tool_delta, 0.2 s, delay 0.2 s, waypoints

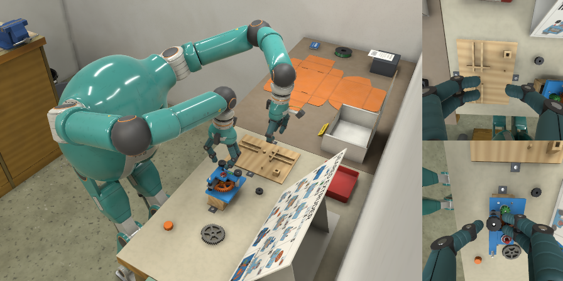R 38 811 880, 0 100 0, 89 0 -45, 30, tips 0 -24 146, 12 23 146, -12 23 147. L 221 798 990, 0 100 0, -51 0 -86, 36, tips 0 27 129, 12 -25 131, -12 -26 130. Base. Camera 1783, 0 64 77, 100 -1 0

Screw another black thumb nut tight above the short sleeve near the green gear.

R498501500500500399499t500501500i500500500m500499500 L499500499500500500501t500500500i500501500m500500501 B500500500
